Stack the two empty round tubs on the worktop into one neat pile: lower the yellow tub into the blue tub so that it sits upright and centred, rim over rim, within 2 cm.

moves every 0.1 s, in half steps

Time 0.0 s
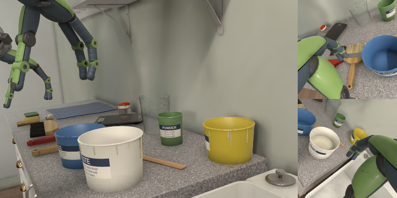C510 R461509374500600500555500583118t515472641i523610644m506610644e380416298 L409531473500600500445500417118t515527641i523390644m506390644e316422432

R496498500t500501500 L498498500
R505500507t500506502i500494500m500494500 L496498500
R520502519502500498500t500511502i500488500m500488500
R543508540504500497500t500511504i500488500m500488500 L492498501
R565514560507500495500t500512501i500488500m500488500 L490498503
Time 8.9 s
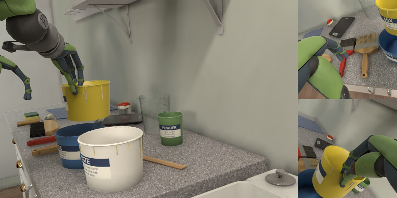C510 R445524459511590541522457588001t514533646i522548644m506550644e413418350 L390531481500600500445500417118t515527641i523390644m506390644e302418433

R437532506e453494553
R461528503
hold
hold
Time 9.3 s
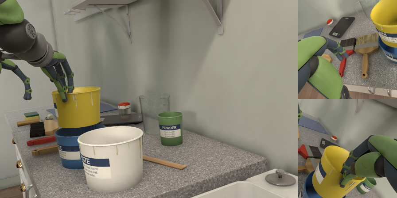C510 R439528460510590541521457588001t514533646i522548644m506550644e408417356 L390531481500600500445500417118t515527641i523390644m506390644e302418433

Ri498488494m499491495
hold
hold
R498516498e493504525
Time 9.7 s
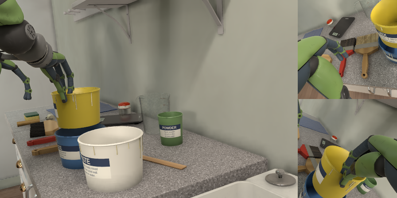C510 R439528460510590541521457588001t514533646i522548644m506549644e407417357 L390531481500600500445500417118t515527641i523390644m506390644e302418433

R497536496502500498500e483510552
R497564496e471520589
R497582496504500497500e461532618
R499588496e453542633
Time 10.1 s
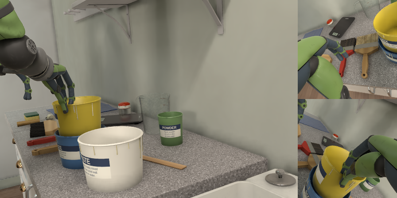C510 R439537460511590543521456587001t514533646i522548644m506549644e404419367 L390531481500600500445500417118t515527641i523390644m506390644e302418433

R499586496e449550633
R498570498e454548613
R498554498e463542588
R498540498e472536567
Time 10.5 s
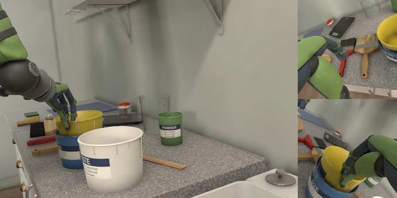C510 R439548460511589543521455587001t514533646i522548644m506549644e397426384 L390531481500600500445500417118t515527641i523390644m506390644e302418433

R498532498e479530554
R498522498e485522538
hold
hold
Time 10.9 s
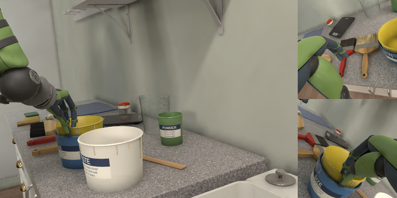C510 R439552460511589543521455587001t514533646i522548644m506549644e395429391 L390531481500600500445500417118t515527641i523390644m506390644e302418433

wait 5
R500500498
hold
hold
hold
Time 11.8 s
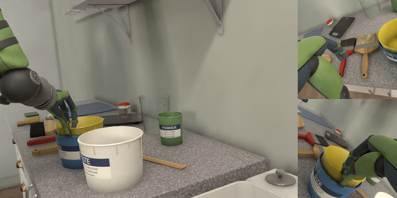C510 R439552460512589543521455587001t514533646i522548644m506549644e395430392 L390531481500600500445500417118t515527641i523390644m506390644e302418433

hold
Rt502511500i499494498m500495498e493504505
R498500500t499500500i500499500m500499500e486508512
Rt500499500i500501500m500501500e480510518
R498502500t500499500i500502500m500502500e477512519
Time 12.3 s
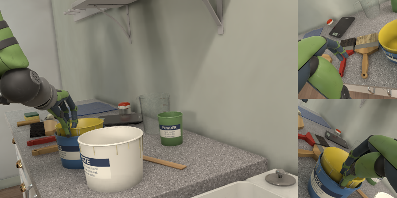C510 R439552460511589543521455587004t514531646i523549644m506551644e393430393 L390531481500600500445500417118t515527641i523390644m506390644e302418433

Rt500499500i500502499m500502499e475512519
R498498498t500497500i500503499m500503499e475510519
R498496498t501490500i500509499m500508499e474508517
R500492498t501482501i500516500m500514500e474506515
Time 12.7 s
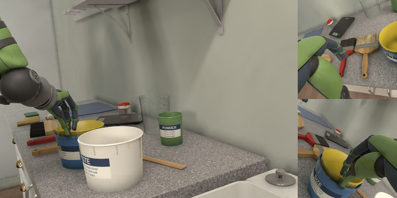C510 R439552460511589543521455587014t514527646i523556643m506557643e389431395 L390531481500600500445500417118t515527641i523390644m506390644e302418433

R498486498t501474499i500518500m500516500e473502507
R499474496t501469497i500517500m500517500e468494496
R499450494t502467494i500516500m500517500e463478475
R497424490t501477495i500517500m500517500e467458443
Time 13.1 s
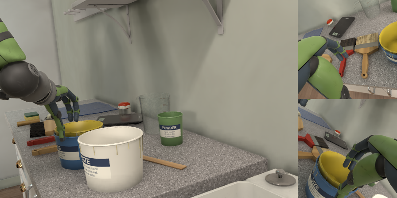C510 R439548459511590543521455587070t516493643i523578643m506578644e385431395 L390531481500600500445500417118t515527641i523390644m506390644e302418433

R494398481t500489497i500518500m500518500
R492390469t499495502i500518500m500518500
R491402461t499490501i500518500m500518500
R491422459t500488499i500517500m500517500
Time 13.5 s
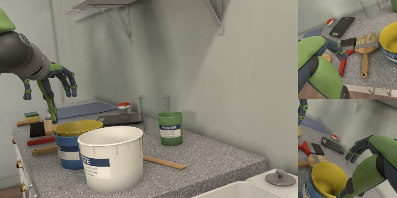C510 R438533455512589543521455587104t515482644i523601644m506601644e381421380 L390531481500600500445500417118t515527641i523390644m506390644e302418433

R492450469t500487496i500512500m500512500
hold
hold
hold
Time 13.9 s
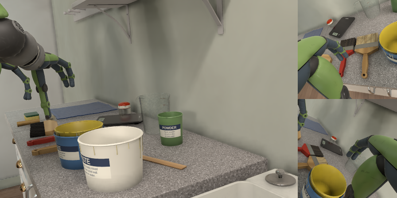C510 R437528453512589543521455587118t515472641i523610644m506610644e381417370 L390531481500600500445500417118t515527641i523390644m506390644e302418433

hold
hold
hold
hold
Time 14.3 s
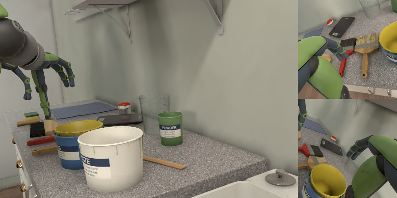C510 R437528453512589543521455587118t515472641i523610644m506610644e381416370 L390531481500600500445500417118t515527641i523390644m506390644e302418433

R498498498
hold
hold
hold
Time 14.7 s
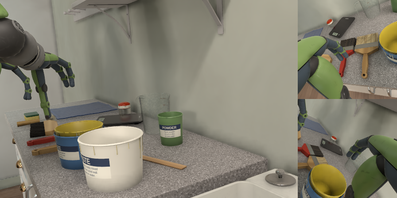C510 R437528453512589543521455587118t515472641i523610644m506610644e381416370 L390531481500600500445500417118t515527641i523390644m506390644e302418433

done
